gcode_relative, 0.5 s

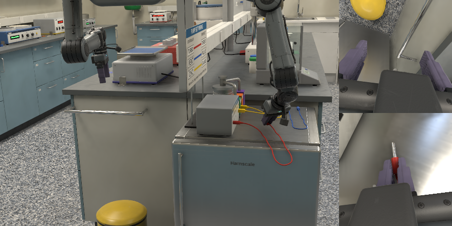R -11 -533 39, 61 30 -73, 44 -90 0, 12. L 316 226 154, 8 -7 -99, 99 8 7, 94. Base. Camera -1777 -414 562, 95 15 -27, 14 -99 -3

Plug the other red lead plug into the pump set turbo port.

T1 G91 G1 X93.6 Y-0.4 Z46.2 A-0.5 B0.1 C20.4 S0.0
